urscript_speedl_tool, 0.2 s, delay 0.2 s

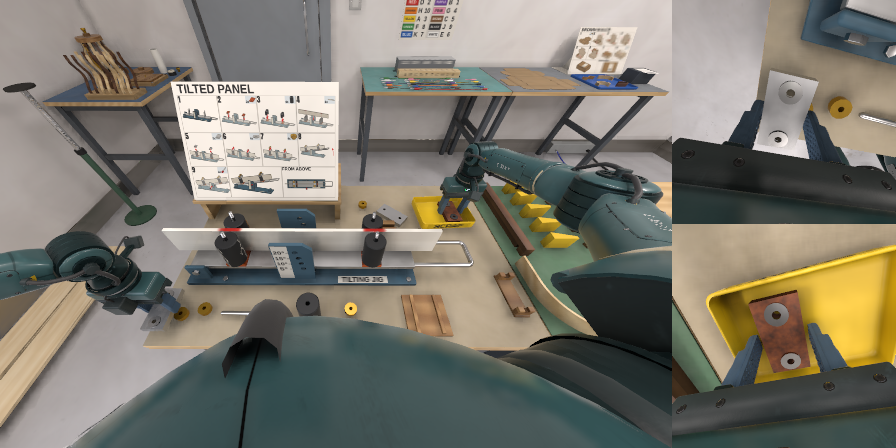R 382 530 529, 0 100 1, -100 0 -4, 56. L -391 499 191, 0 100 1, 100 0 0, 48. Base. Head -15 49. Camera 552, 0 75 66, 100 0 0

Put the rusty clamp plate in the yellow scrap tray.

speedl(in_tool([0.004, 0.001, -0.026, 0.00, 0.00, 0.00]), a=5) # right
rq_move(121) # right
speedl(in_tool([0.000, 0.000, 0.000, 0.00, 0.00, 0.00]), a=5) # left
rq_move(185) # left
set_base([0.000, 0.000, 0.00])
set_head([0.00, 0.00])
